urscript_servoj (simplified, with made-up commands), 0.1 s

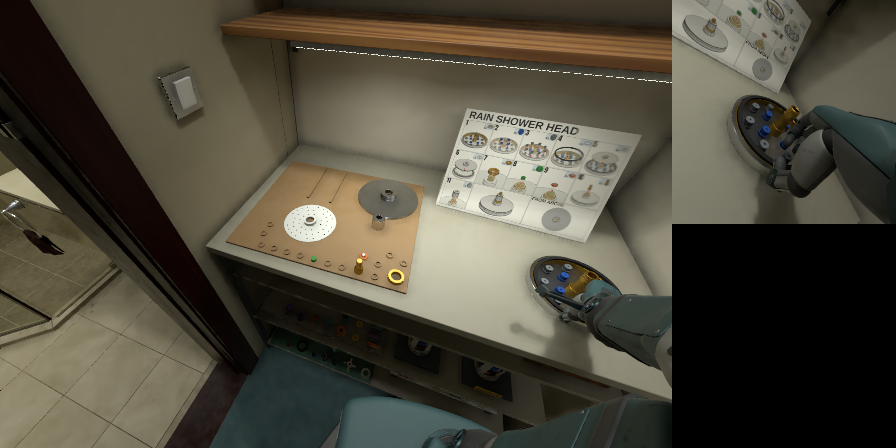R joints 38 -6 144 -7 5, 407 -247 39, 21 -10 -97, 73 -65 22, 10, tips 18 29 106, 17 65 108, 6 43 74. Torso joints 478. Base. Camera 18 193 581, 68 17 -71, 24 -97 0
servoj([0.6598, -0.1060, 2.5072, -0.1295, 0.0815])
rq_move(227)
set_thumb([0.018, 0.029, 0.106])
set_index([0.017, 0.065, 0.108])
set_middle([0.006, 0.043, 0.074])
set_torso([0.478])
set_base([0.000, 0.000, 0.0000])

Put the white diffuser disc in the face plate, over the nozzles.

servoj([0.6935, -0.1486, 2.4191, 0.0922, 0.0507])
rq_move(228)
set_thumb([0.017, 0.029, 0.106])
set_middle([0.006, 0.044, 0.074])
